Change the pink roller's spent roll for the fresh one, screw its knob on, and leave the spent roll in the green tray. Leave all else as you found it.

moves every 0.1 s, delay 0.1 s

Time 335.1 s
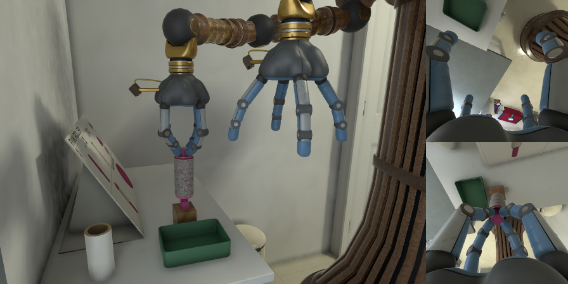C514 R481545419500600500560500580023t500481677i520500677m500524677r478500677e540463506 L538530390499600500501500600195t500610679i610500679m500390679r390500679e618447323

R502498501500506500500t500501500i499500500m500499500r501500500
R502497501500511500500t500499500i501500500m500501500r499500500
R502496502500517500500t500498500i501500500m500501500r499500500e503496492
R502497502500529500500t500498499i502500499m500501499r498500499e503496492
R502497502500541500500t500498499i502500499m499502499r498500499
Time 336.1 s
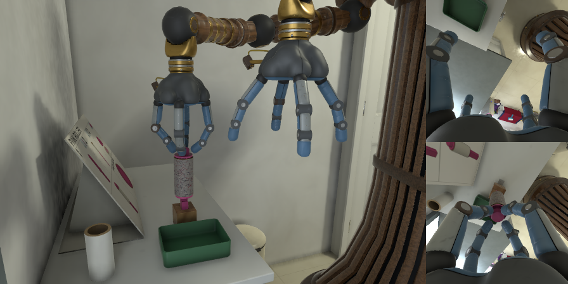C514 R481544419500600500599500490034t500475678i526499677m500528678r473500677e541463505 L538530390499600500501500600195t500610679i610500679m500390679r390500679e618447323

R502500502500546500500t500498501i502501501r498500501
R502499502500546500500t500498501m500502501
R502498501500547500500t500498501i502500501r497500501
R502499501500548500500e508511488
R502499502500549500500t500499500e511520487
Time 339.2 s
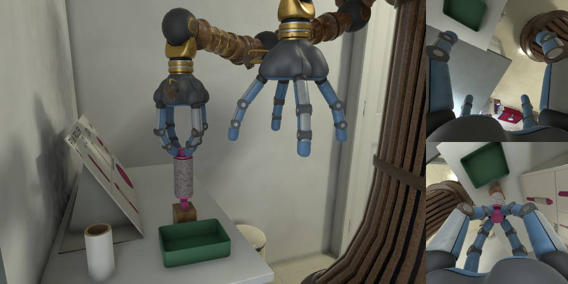C514 R481545419500600500437500577028t500477679i524500679m501524680r477500679e547478502 L538530390499600500501500600195t500610679i610500679m500390679r390500679e618447323

Rt500511493i484500491m499481489r517500490
R502499501500486500500t500515491i481500489m499477486r520501488e500491496
R502498501500466500500t500514492i483500490
R502498502499456500500i484499491m501477487
R502498502499454499500r520502489
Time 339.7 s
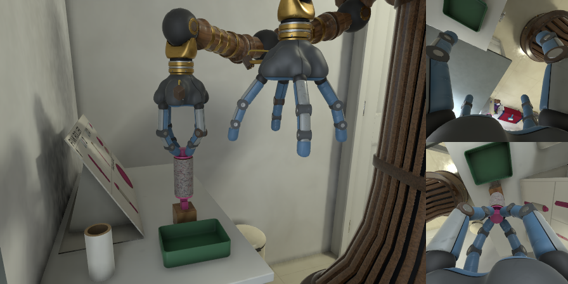C514 R481545419500600501420499559026t500478678i521501677m499524679r478499678e546476502 L537530390499600500501500600195t500610679i610500679m500390679r390500679e618447323

R502498502500454499500
R502498501500453499500
R502498501499453500500m502476486r520503489e498491496
R502498502499454500500
R502498502500454499500
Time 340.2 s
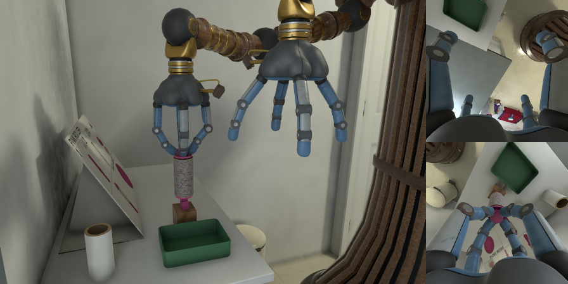C514 R481545419500600500403500474026t500478678i521501677m499524679r478499678e545474503 L538530389499600500501500600195t500610679i610500679m500390679r390500679e618447323

R502498502500454499500
R502498502500454499500
R502498502500453500500
R502498502500453500500e500490492
R502498502500454500500
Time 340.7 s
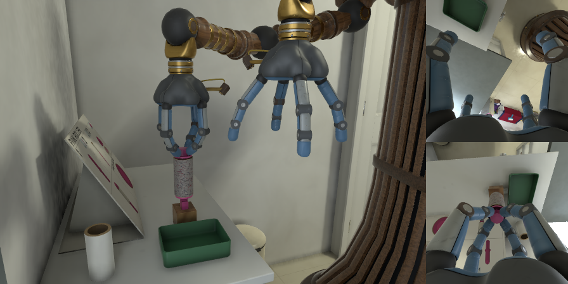C514 R481545419500600500460500409026t500478678i521501677m500524679r478500678e544473504 L538530389499600500501500600195t500610679i610500679m500390679r390500679e618447323

R501498502500454500500
R502498502500453500500i485498492m502475485r519503489
R502498502500453500500e500490492
R502498502501454500500e500484493
R502498502500454500500
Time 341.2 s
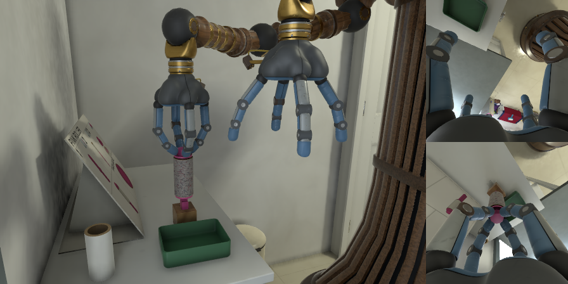C514 R481545419500600500546500411026t500479678i521500677m500524679r478500678e543470505 L538530390499600500501500600195t500610679i610500679m500390679r390500679e618447323

R502498502500454500500e501492493
R502498502500454500500
R501498501500453501500
R502498501500453501500
R502498502500454500500
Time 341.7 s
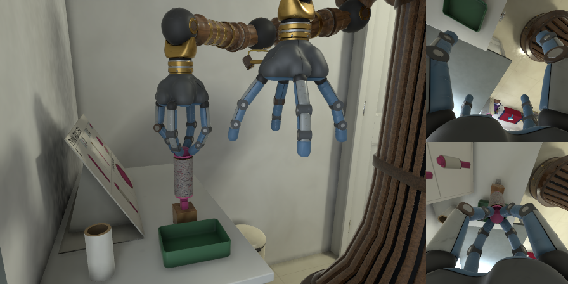C514 R481545419500600500598500481026t500478678i521500677m501524679r478500678e542467505 L538530390499600500501500600195t500610679i610500679m500390679r390500679e618447323

R502498502500454500500e502494494
R502498501499454501500
R501498502499454501500
R501498502500458500500i485500493m501475485r519503490e503493494
R501499502500475500500
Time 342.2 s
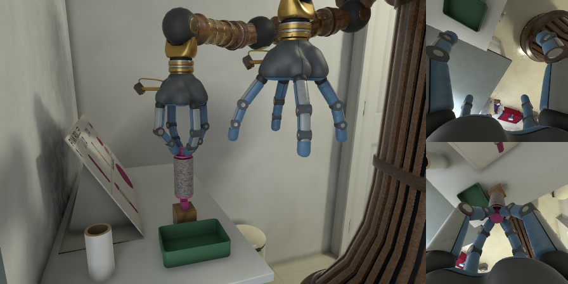C514 R481545419500600500577500564026t500478678i521500677m501524679r478500678e541465506 L538530390499600500501500600195t500610679i610500679m500390679r390500679e618447323

R501498501499492501500
hold
hold
R502498501499503500500t500510495i489499494m501480489r514503493
R502498501499506500500t500503499i496500499m500493497r505501498
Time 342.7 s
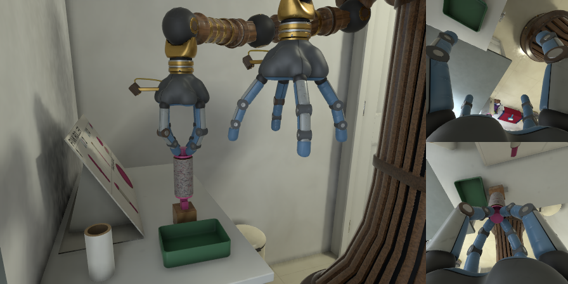C514 R481545419500600501560500580026t500478678i521500678m501524679r479500678e541464506 L538530390499600500501500600195t500610679i610500679m500390679r390500679e618447323

R502496502499510500500t500499500i501500500m500501500r499500500
R502495502500517500500t500499500i501500500m500502500
R501496502500530501500t500498499i502500499m500503500r499499499
R501497502500541501500t500497500i502500500m500503500r498499500e503497492
R502499502500546500500t500496500i504500500m500504500r496500500
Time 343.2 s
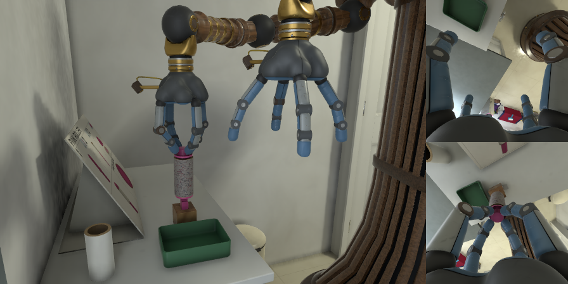C514 R481544419500600500582500558029t500477678i524500678m501525679r477500678e541464506 L538530389499600500501500600195t500610679i610500679m500390679r390500679e618447323

R502498502500547500500
R502500502500546500500e509515491
R501499501500546500500t500498500i502500500m499502500r497500500
R503501502500547500500t500498501i502500501m499501500
R503499502500547501500t500498501
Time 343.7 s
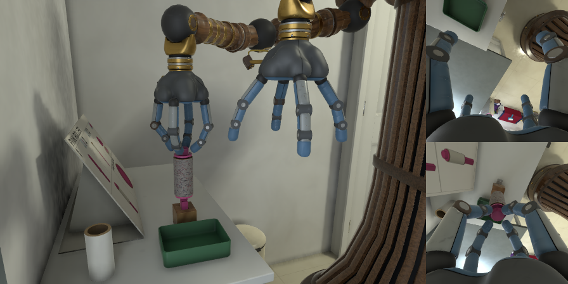C514 R481544419500600500596500473037t500473678i527500678m501529679r473500678e542468505 L538530390499600500501500600195t500610679i610500679m500390679r390500679e618447323

R502499502500547500500r499500501
R502499502500547500500i501500500
R502499502500547500500
R502499501500546500500
R502499501500546500500
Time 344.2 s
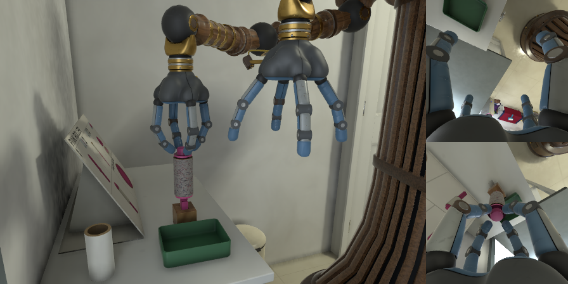C514 R481543420500600500537500407040t500471679i529500679m500530679r471500679e543471505 L538530390499600500501500600195t500610679i610500679m500390679r390500679e618447323

R502499502500547500500
R502499502500547500500
R502499502500547500500
R502499502500547500500e503498492
R502499502500546500500
